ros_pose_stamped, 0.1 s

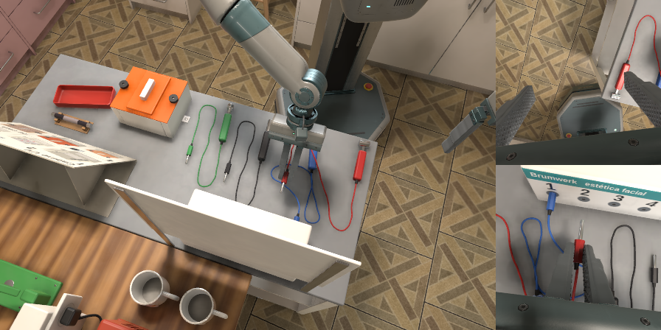R 638 -384 124, 39 -16 -91, -39 -92 0, 13. L 688 2 331, 0 0 -100, 0 -100 0, 128. Base. Camera 999 -513 995, -42 3 -91, 9 100 -1
right_pose: {position: {x: 0.6375, y: -0.3838, z: 0.1238}, orientation: {x: 0.958, y: -0.193, z: 0.210, w: 0.040}}
right_gripper: {position: 0.0133}
left_pose: {position: {x: 0.6883, y: 0.0020, z: 0.3309}, orientation: {x: -1.000, y: 0.000, z: 0.001, w: 0.001}}
left_gripper: {position: 0.1280}
base: {forward: 0.0000, left: 0.0000, turn_left: 0.000}

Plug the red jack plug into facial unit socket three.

right_pose: {position: {x: 0.6476, y: -0.4363, z: 0.0935}, orientation: {x: 0.957, y: -0.196, z: 0.211, w: 0.043}}
right_gripper: {position: 0.0000}
left_pose: {position: {x: 0.6887, y: 0.0025, z: 0.3307}, orientation: {x: -1.000, y: 0.000, z: 0.001, w: 0.001}}
base: {forward: 0.0001, left: -0.0001, turn_left: 0.000}
